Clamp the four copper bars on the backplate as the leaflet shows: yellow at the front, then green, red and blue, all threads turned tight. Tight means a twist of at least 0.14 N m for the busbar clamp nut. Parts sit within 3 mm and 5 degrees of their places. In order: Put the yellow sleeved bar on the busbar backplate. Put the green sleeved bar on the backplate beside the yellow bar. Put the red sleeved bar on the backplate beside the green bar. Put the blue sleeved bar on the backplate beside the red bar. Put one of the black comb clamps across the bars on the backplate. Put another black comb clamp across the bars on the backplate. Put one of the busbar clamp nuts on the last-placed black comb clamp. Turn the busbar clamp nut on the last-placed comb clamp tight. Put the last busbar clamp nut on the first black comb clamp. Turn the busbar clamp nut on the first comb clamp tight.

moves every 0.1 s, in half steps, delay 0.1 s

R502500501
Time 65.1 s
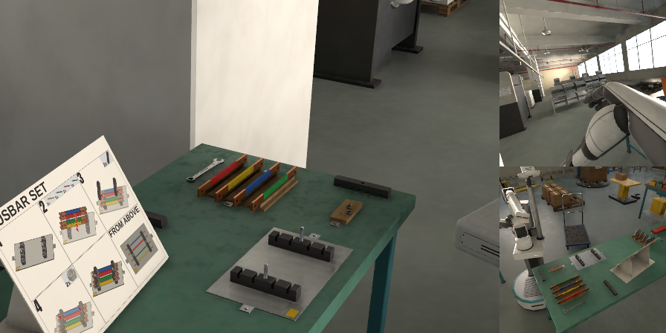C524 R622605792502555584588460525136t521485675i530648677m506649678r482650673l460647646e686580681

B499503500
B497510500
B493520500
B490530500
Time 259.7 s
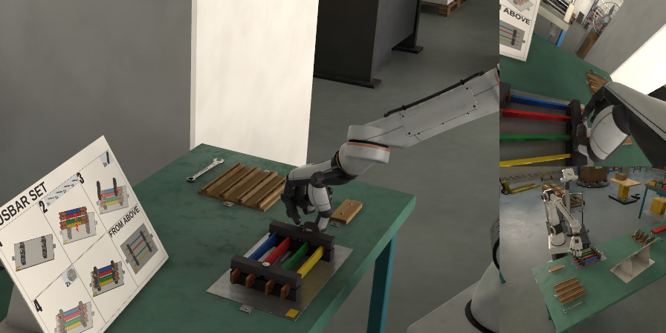C524 R540709646497600505442495581003t524549654i525585656m509562605r486557594l470556584e655600598

R502502501
R502502501t500504500i500495500
Rt500498500i500495500
Rt500499500i500499499
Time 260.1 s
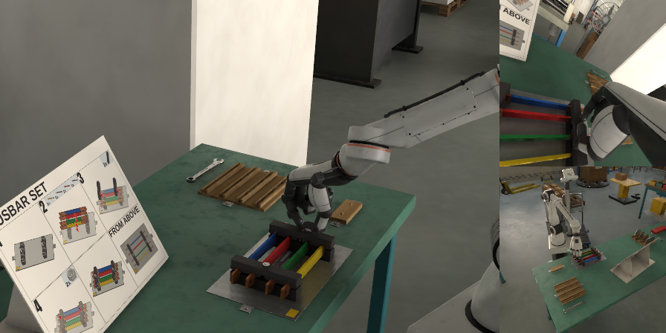C524 R540709646497600505442494582000t524552654i526580657m509562605r486557594l470556584e655600598

R502502501500502500500t501502499i501497498m500500498r500500498l501500498
R502502501500504500500m500499495r500500496l501500496
R502500501500506500500t500503499i500497499r500500496
R501500498500516500500m500500495r500500496l501501496
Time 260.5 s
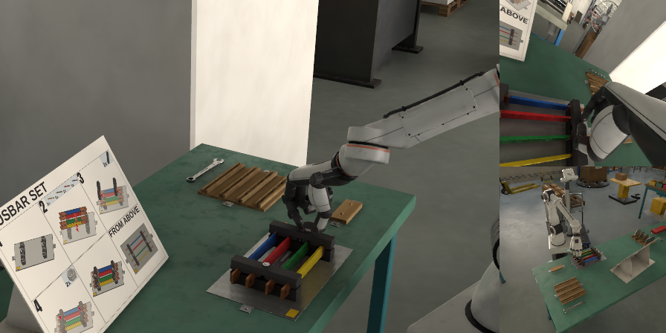C524 R540709646497600505444494583000t525551654i526580656m509562602r486557591l470556582e655600599

R501500498500532500500t500504499m500500496r500501496l500501497
R502502496501552498500m500500496l500501497
R502502496501570498500i501496498m500501496r500501497l500501498
R500502496498584499500t501504498i501495498r500501497l500501498
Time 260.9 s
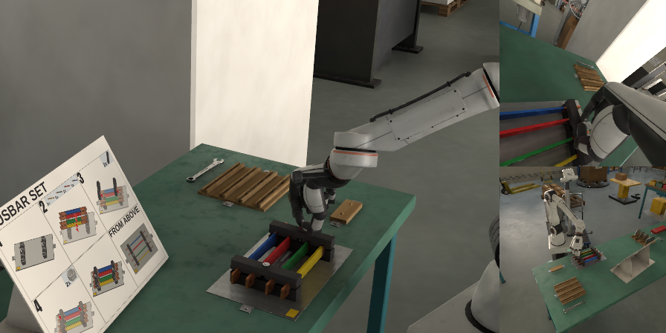C524 R540709645499600506479493598000t524552654i526580657m509562596r486558586l470557577e644599601

R500502496498594499500t501505498i501494497m500501497r500501497l500501497
R498502495499602497500m500501496r499501497l500501497
R497502496499610497500r499501497l500501497
R496502498499612497500m500501497r500501497
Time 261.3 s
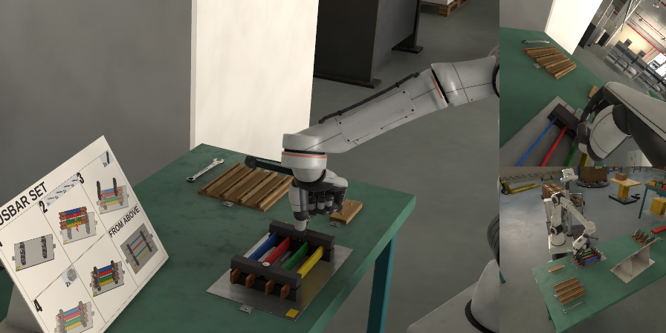C524 R540708644502600506544494589000t524552654i526580657m509563592r486559583l469558574e626601602

R496504500499616497500r500502498
R496504500496614498500t501506497m500500498r500502498
R495504502497614501500
R496504503498616499500
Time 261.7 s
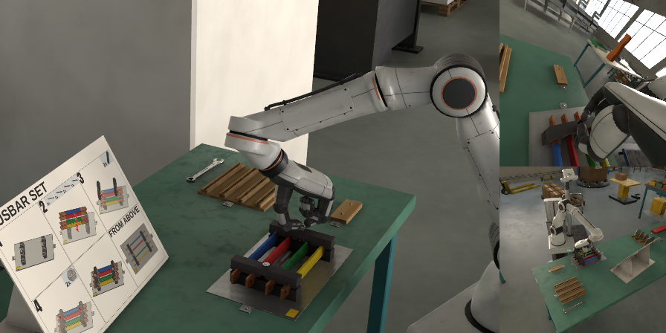C524 R539708643507600502599493512000t524552654i526580657m509564589r486561580l469559573e598612611

R498504504498614499500
R500502504497604501500
R503502504496588503500
R503502504496568503500
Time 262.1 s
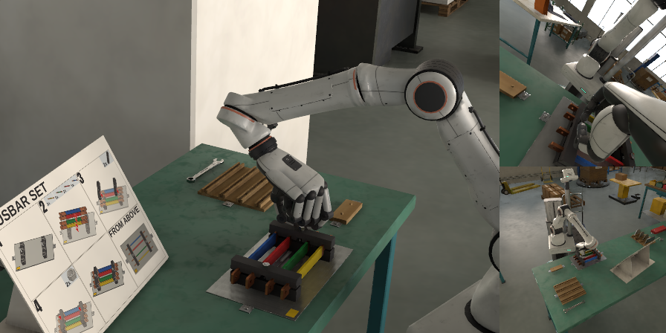C524 R538708643507600496578492438000t524552654i526580656m509564589r486561580l469559573e595617622

R504502502499554502500
R504502502499538502500
R506502501498518504500
hold
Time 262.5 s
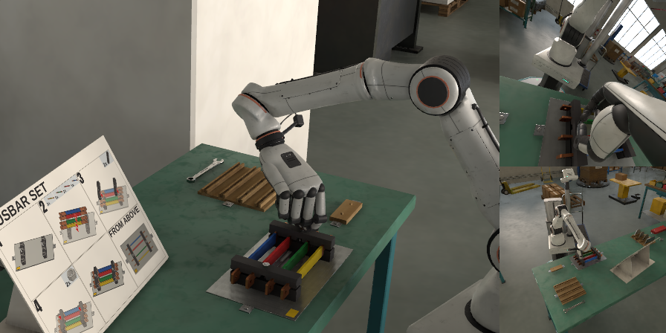C524 R538708643506600494558492419000t524552654i526580656m509564589r486561580l469559573e598616625

hold
R504502500499496502500t501505498i501495498
R504500500500492500500t500502499i500498499
R504500500500486500500t500499500i500501500
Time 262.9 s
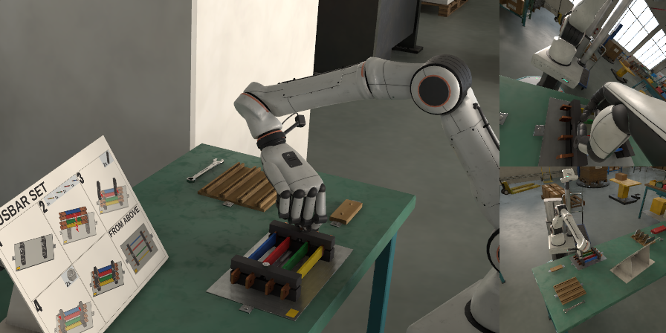C524 R538708643505600494560492420000t524551654i526579656m509564589r486561580l469559573e598615625

R504498500500478500500t500499500i500502500
R504496500499460502500t500498500i500503500
R502496501500440500500t500497500
R503496499500416500500t500499500i499503500m500499507r500498505l501498505
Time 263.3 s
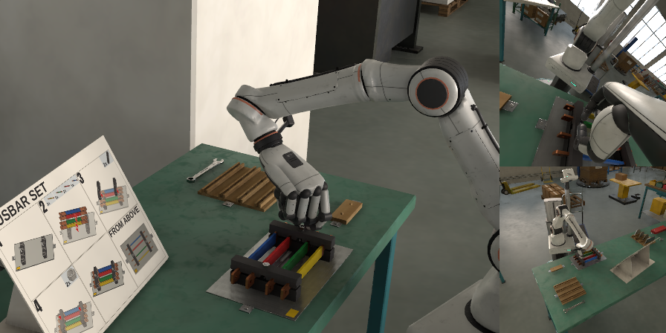C524 R539708644506600495581493442002t524549654i526582656m509564589r486561580l469559573e596616622

R504498497502396501500m500497510l500498504
R504498497503386499500m499499512r500496506l501496505
R505498498504384497500m500498506r500499507l501499506
R506498501503384499500m500500503r500499506
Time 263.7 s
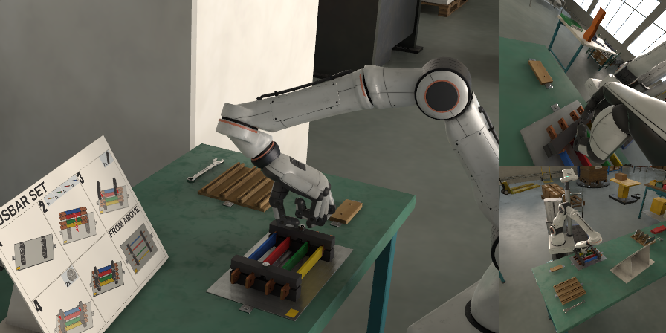C524 R539708643506600499599494510002t524549654i525585656m509561600r486557586l469555578e597614614

R506496501503384499500m500500503r500501505l500501504
R506496501503386499500r500500503l500500503
R504496500502386501500m500501503r500500503
R504496500501392503500m500501502
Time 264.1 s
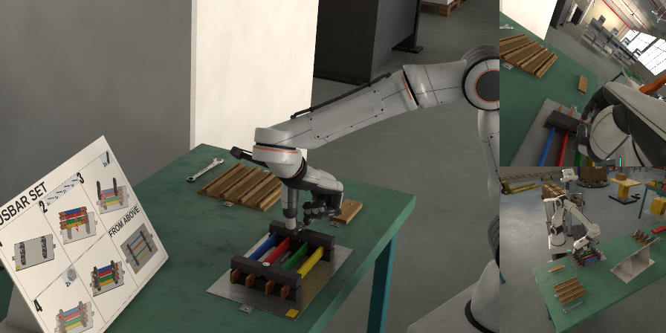C524 R540708644505600504555494583002t524549654i525585656m509561603r486557593l469556584e613605604

R505496503501398503500
R504496505501404503500
R503496504501408503500
R503498504500418504500
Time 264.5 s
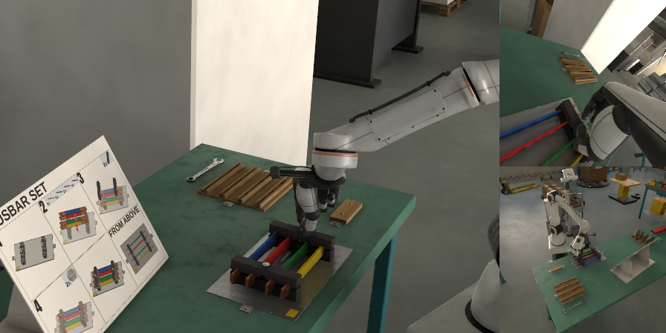C524 R540708645501600505482495598002t524549654i525585656m509561605r486557594l469556584e640599601

R503500504500432504500
R501498503502458505500
R499496502500484504500
R502498501
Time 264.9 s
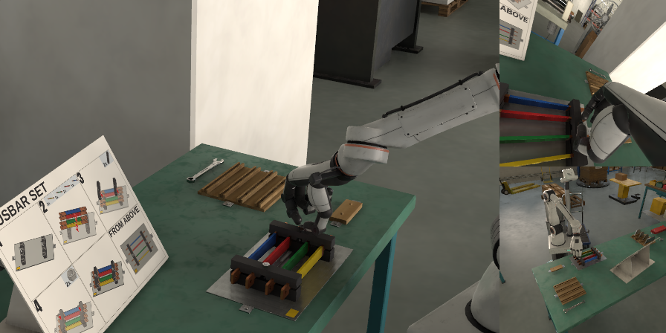C524 R540709646498600505443494582002t524549654i525585656m509561605r486557594l469556584e654600599

hold
R502498501502500501500
hold
Rt500503500i500496500
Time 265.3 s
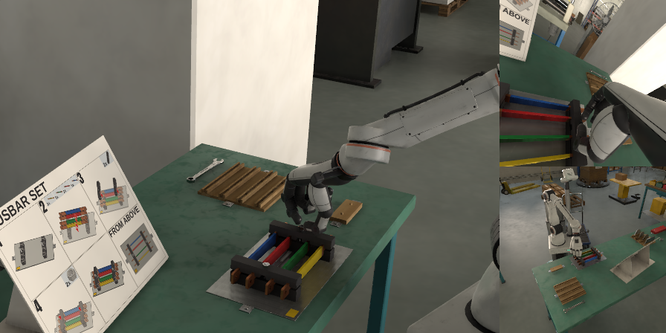C524 R540709646497600505442494582002t524549654i525585656m509561605r486557594l469556584e655600598

R502502501t500504500i500495500
R502504501
Rt500499500i500495500
Ri501495500
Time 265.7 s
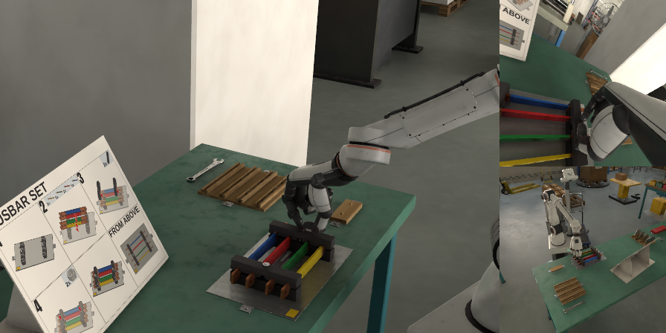C524 R540709646497600505443494582000t524552654i526581657m509561605r486557594l469556584e655600598

Rt501500500i500499499
R501502498498502499500t501503499i501498498m500500499r500500498l501500499
R501502498498506499500t501504499m500500496r500500496l501501496
R503500499500510500500i501497499r500500496
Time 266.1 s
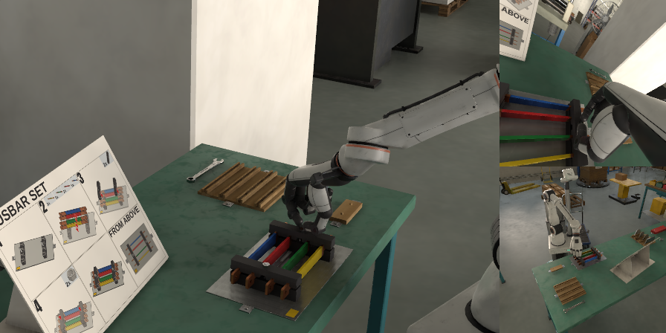C524 R540709646497600505444495582000t524551654i526580656m509562604r486557593l470556584e655600599

R503500499500524500500i500497499m500500495r500500496l500500496
R501502498500542500500m500500496r500500496l500500497
R502502496500560500500m500500496r500501496l500501497
R502502496501578498500m500501497
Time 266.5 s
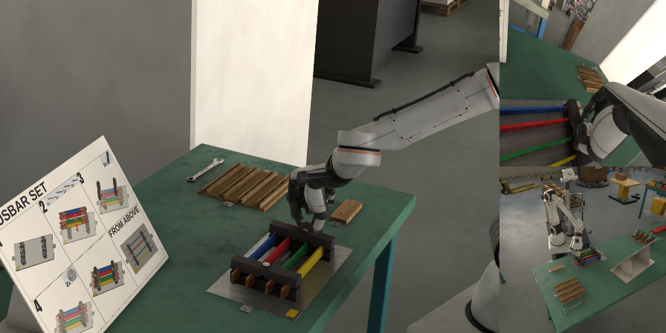C524 R540709646498600505465494594000t524552654i526580657m509562598r486557587l470556579e651600600

R500502496499590497500
R498502495499598497500t500504498i501496498m500501498r499501498l500500499
R497502496499604497500i501495497m500500497r499501497l500501498
R497502496499612497500t500506498i501494497m500500496r500501497l500501497
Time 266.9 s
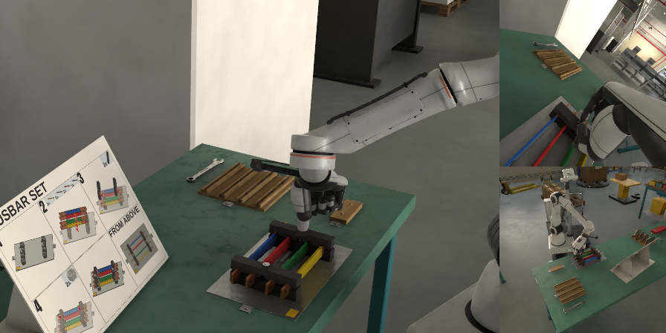C524 R540709645502600506534494594000t524552654i526580657m509563595r486558585l469558577e629600602

R496504498499614497500t501506498m500500496r500501497l501501497
R496504500497616496500m500501497r500501497
R495504502496616498500m500501498r500501497l500501498
R496504503497614501500i501493497m500501498r500502498
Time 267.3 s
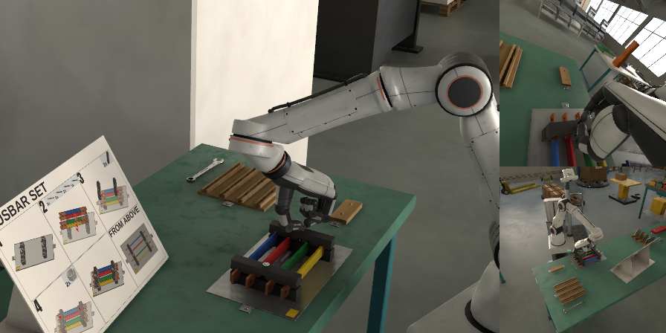C524 R539708643507600502597493523000t524553654i526580657m509564590r486560581l469559573e599612610

R498504504497614501500
R498504504497612501500
R500504504498598499500
R503502504497576501500
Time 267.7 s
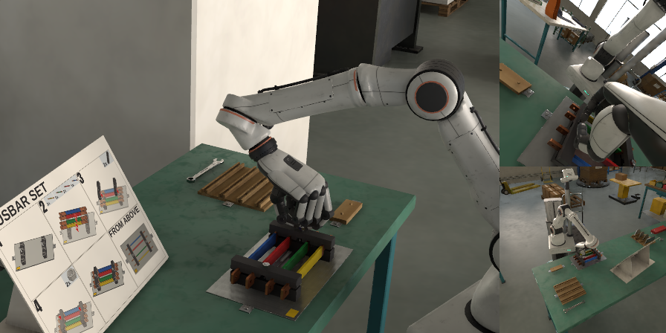C524 R538708643507600497587493451000t524552654i526580657m510564589r486561580l469560573e594616619

R504502502498560504500
R504502502498548504500
R504502502499528502500
hold
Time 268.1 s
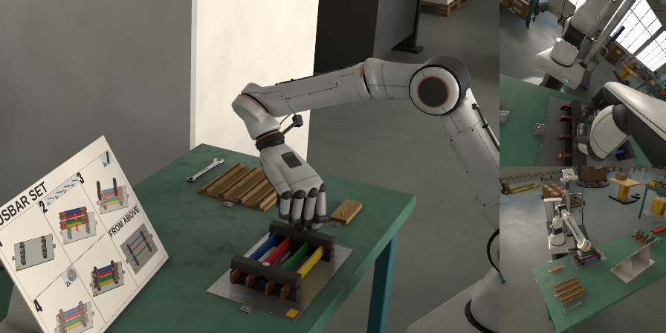C524 R538708643506600495559492419000t524552654i526579657m510564589r486561580l469560573e598616624

hold
R506502501499496502500t501505498i501495498
R506502501499492502500t500502499i500498499
R504502500499486502500t500499500i500501500
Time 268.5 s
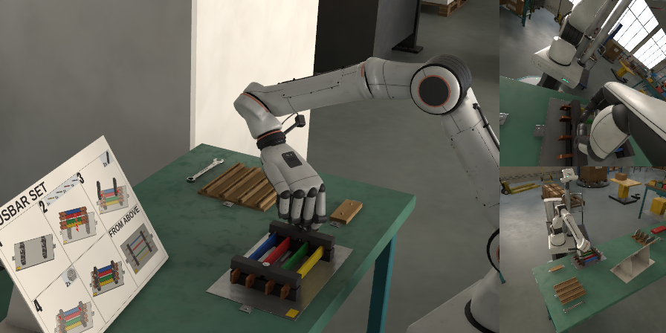C524 R538708643505600494559492419000t524552654i526579657m510564589r486561580l469560573e598615625

R504500502500478500500t500499500i500502500
R504498502500460500500t500498500i499503500
R503496499500440500500t500497500i499503500
R503496499500416500500t500498500i499504500m500499503r500499502l500499502
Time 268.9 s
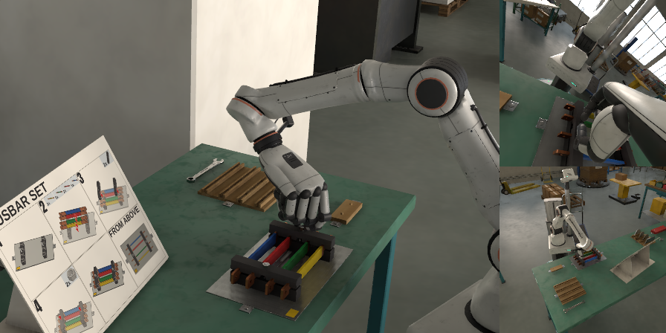C524 R538708644505600495576493436002t524550654i526582657m510564589r486561580l469560573e596616623

R503498499502394501500m500499508l501497504
R504498497503386499500m499499508r500497508l501497508
R506496496504384497500m499500509r500498505l501499505
R507496499503386499500m500500504l500500503
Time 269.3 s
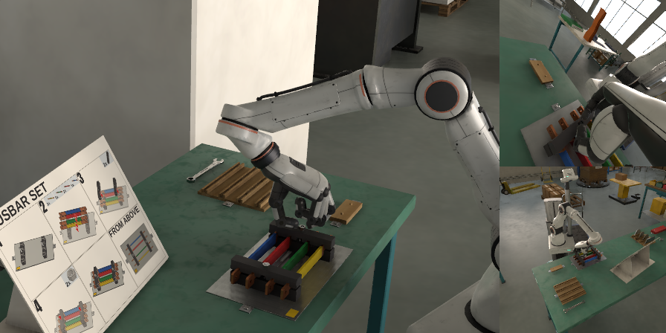C524 R539708643506600499599494510004t524548654i525585657m509563597r486558585l469556579e597614614

R506496501503384499500i500499500m500500503r500500503l500500502
R506496501503384499500m500500503
R505496503502386501500l501500502
R505496503501392503500m500500503r500500503l501500502
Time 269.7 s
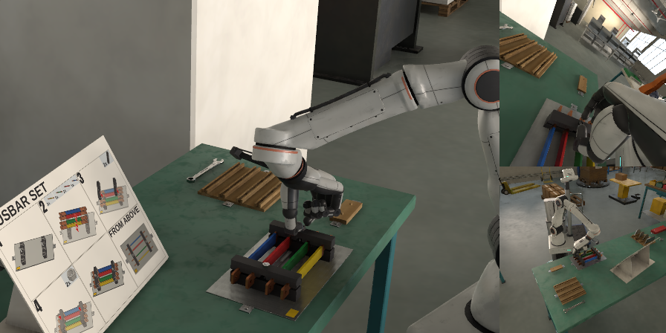C524 R540709645504600505546494589004t524548654i525585657m509562602r486558589l469556581e620602603

R505496503501398503500m500500503l501500502
R504496502501402503500r499500503
R503496504501408503500m500500502r500499502l500499502
R502498505501418503500r500499502
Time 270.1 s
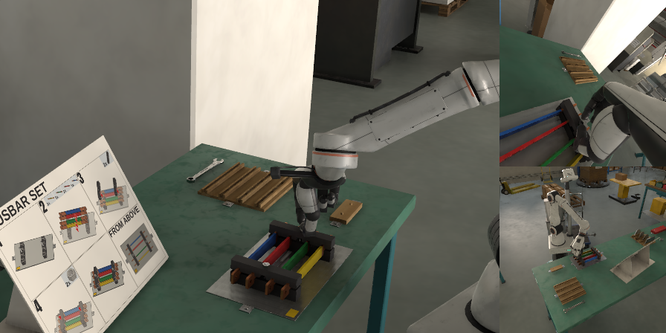C524 R540709645501600505473495596004t524548654i525585657m509562605r486558593l470556584e645599601

R502500505502432505500
R501498503502458505500
R502496501500484504500
hold
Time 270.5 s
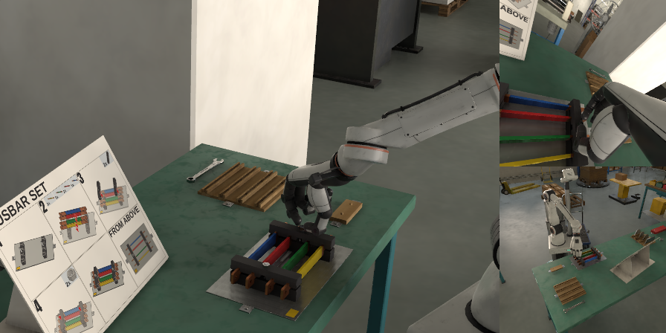C524 R540709646498600505443495582004t524548654i525585657m509562605r486557594l469555585e654600599

hold
R502500501t500501500i500498499
R502502501500500500500t501505500i501494499
R502502501i501495500
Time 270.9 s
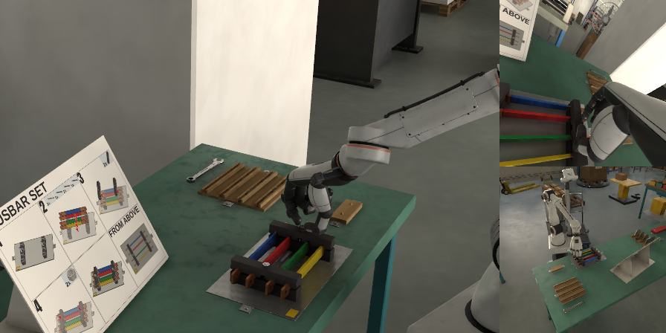C524 R540709646497600505443494582003t524549654i525584657m509562605r486557594l469555585e655600598

Rt500504500i500495500
R502500501500502500500t500499500i499500500
Rt500501499i500498499m500500499r500500499l501500499
R502502501500504500500t501502498i501497498m500500496r500501496l501501497
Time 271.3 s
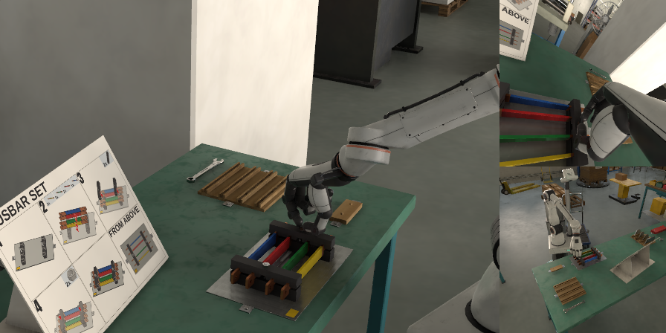C524 R540709646497600505443494582000t524551655i526580657m509562605r486557594l470555585e655600599

R502500501500508500500m500499495r500500496l501501496
R501500498500520500500t500503499i500496499m500500495r500500496l501500496
R501500498500536500500i500497499m500500496r500500496l500500497
R502502496500558500500m500500496l500501497
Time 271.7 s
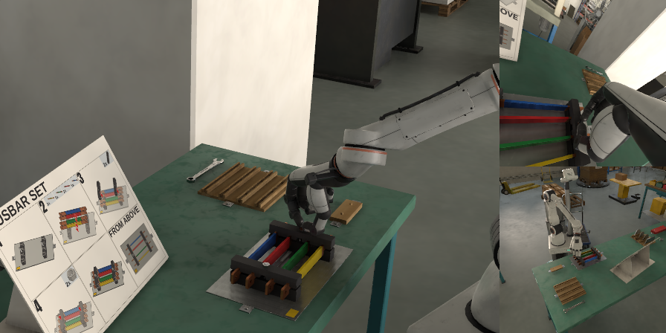C524 R540709646497600505457494590000t524552654i526580657m509562599r486557588l470556580e651600600

R502502496498576499500m500501496r499501497l500501497
R500502496499588497500t501504499i501495498r499501497l500501497
R498502495499596497500t501505498m500501497r500501497l500501497
R497502496499604497500i501494497m500501496r500501497l500501497
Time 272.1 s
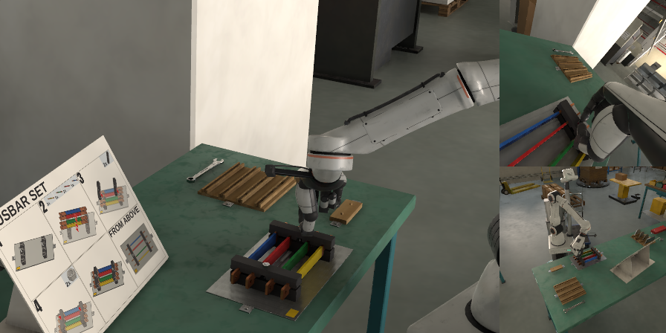C524 R540709645501600506521494598000t524552654i526580657m509563595r486558584l469558576e630600602

R497504496499612497500t501506498r500501497l500501497
R495504497499614497500m500501497r500501497
R496504500496614498500m500500498r500502498l500501498
R495504502496614498500m500500498r499502498
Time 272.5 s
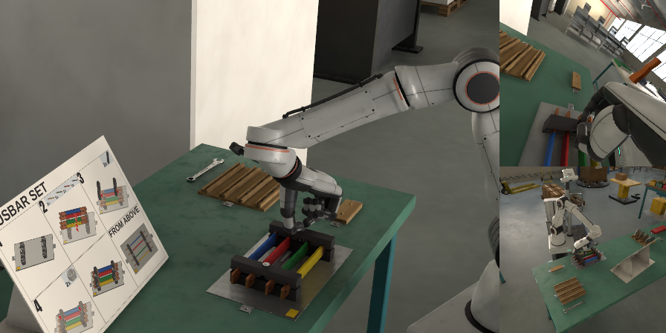C524 R540709644505600505582493557000t524553655i526580657m509564591r486559581l469559573e610606605

R496504503498616499500
R498504504498616499500
R500504504497614501500
R500504504497600501500
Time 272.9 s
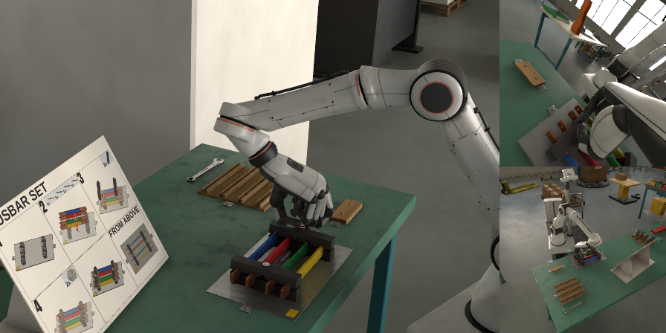C524 R539709643507600499596493472000t524553654i526580657m509564589r485560580l468559572e595615615

R503502504497580501500
R503502504496564503500
R505502503498550504500
R506502501499532502500
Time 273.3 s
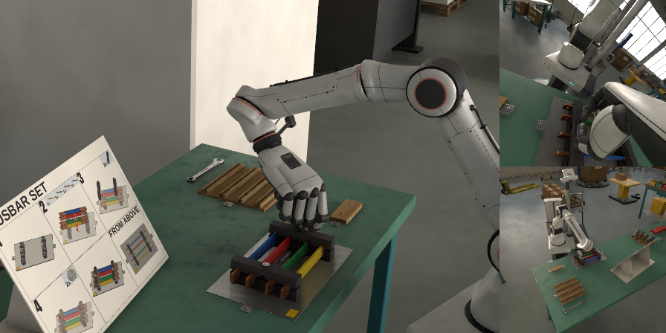C524 R538709643506600495562492422000t524552654i526580656m509564589r485560580l468559572e597616624

hold
hold
R504502500499498502500t501505498r500501499
R504502500499494502500t500502499i500498499
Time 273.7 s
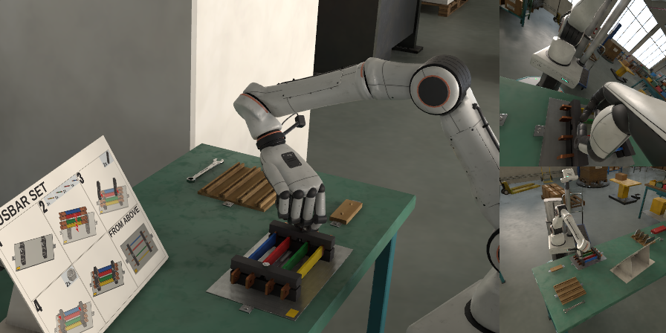C524 R538709643506600494558492419000t524552654i526579656m509564589r485561580l468559572e598616625

R506500501499486502500t500499500i500501500r500499500
R506500501499476502500t500499500r500499500
R504498502499460502500t501498500i500502500
R502496501502440501500t500497500i499503500
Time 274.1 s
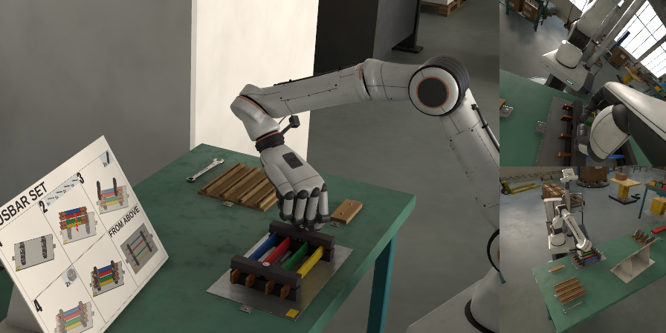C524 R538709644505600494572492431000t524550654i526580656m509564589r486560580l468559572e596616623

R501496498503416499500t500498500i499504500m500499505r500499502l501498503
R502498496501396498500m500498510r500499505l500499505
R505498496501386498500m500498511r500499505l501497508
R505498498503384499500m499500509r500498509
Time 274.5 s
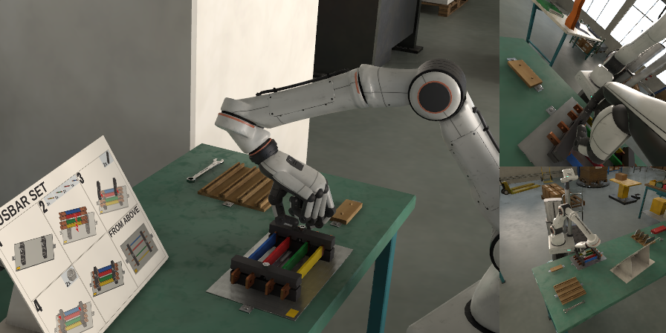C524 R539709644506600498599493488003t524548654i525584657m510562597r486559583l468558576e595615617

R507496499503384499500m499500506l501500504
R506496501503386499500r500499507l501500502
R506496501504384502500m500500503r500500503l501500502
R506496501504386502500r500500502l501499503
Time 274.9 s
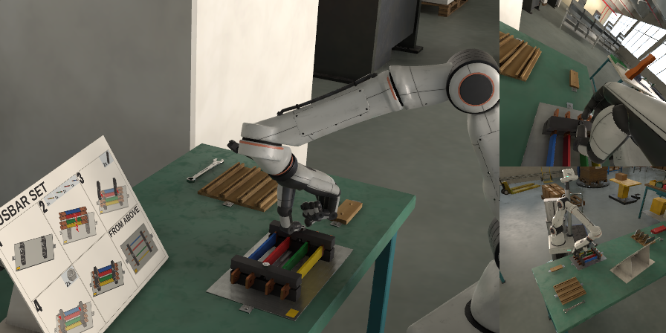C524 R540709644506600503572494569003t524548654i525585657m509561604r486557592l469556582e608607606

R506496501502392501500r500500501
R505496503502398501500
R503498504501402503500
R503498504500408504500
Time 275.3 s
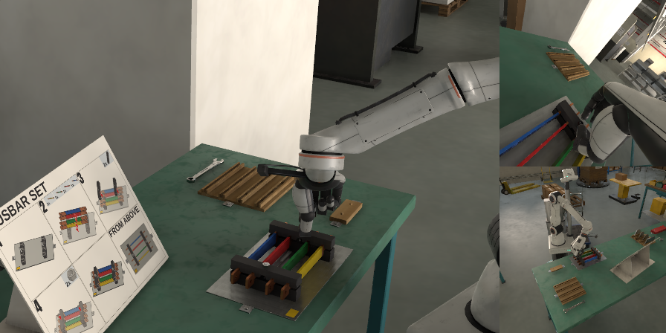C524 R540709645502600506499494600003t524548654i525585657m509561605r486557594l470556584e633600602

R503498504500418504500
R503498504501432503500
R501498503501458503500
R501496503500484504500
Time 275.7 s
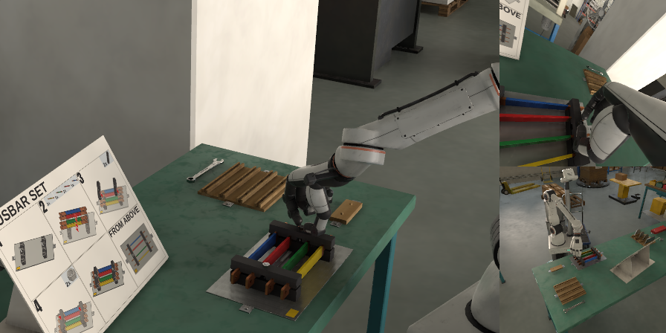C524 R540709646499600505445495584003t524548654i525585657m509561605r486557594l470556584e653600599

hold
hold
R502502501t500501500i500499500
Rt501505500i501495500
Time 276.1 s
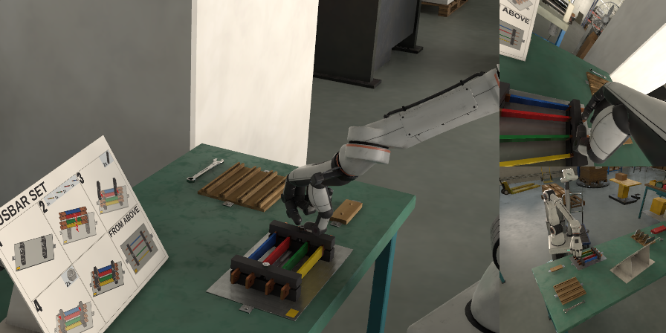C524 R540709646497600505443494582003t524548654i525585657m509561605r486557594l470556584e655600598

R500502500
Rt500504500i500495500
Rt500498500i500495500
Rt500499499i500499499
R502502501500504500500t501502499i501497498m500501498r500500498l500500499
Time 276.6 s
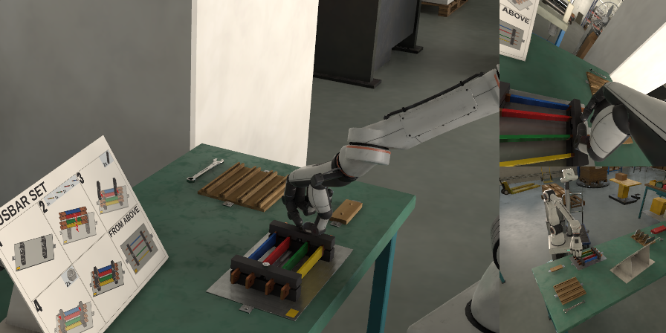C524 R540709646497600505443494582000t524551655i526580658m509561605r486557594l470556584e655600599

R502502501500510500500t501504499m500500496r500500496l500500497
R503500499500522500500m500500495r500500496l501501496
R503500499500536500500i500497499m500500495r500500496l501501496
R502502496500558500500m500500495r500500496l501501497
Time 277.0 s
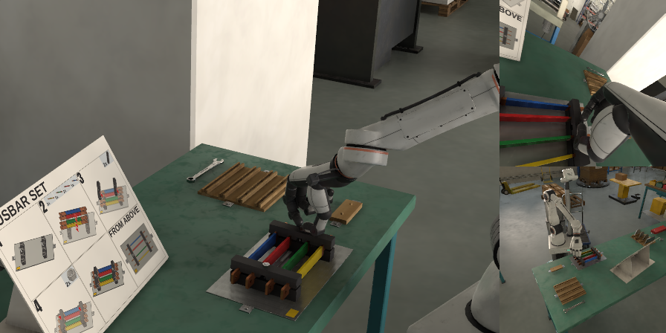C524 R540709646497600505454494588000t524551654i526580656m509562601r486557590l470556581e651600600

R502502496499576497500m500500496r500501496l500501497
R500502496499588497500m500501497
R498502495499596497500r500502498
R497502496499604497500
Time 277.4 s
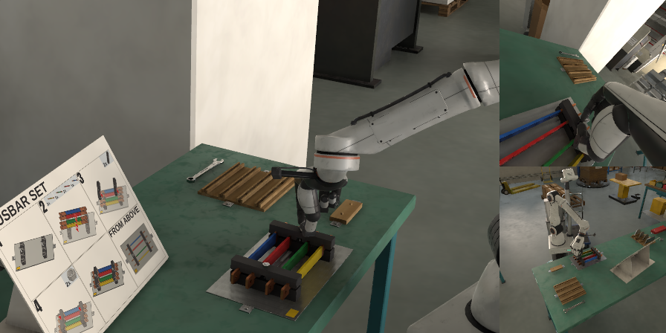C524 R540709645500600506502494600000t524552654i526580657m509562596r486557586l470557577e637600601

R497502496499612497500t500504498i501495498m500500499r499502498l501500499
R496504498499614497500t501505498m500500498r499501498l500500498
R496504500496614498500i501494497m500500497r499501497l500501497
R495504502496616498500t501506498i501493497m500501496r500501497l500501497
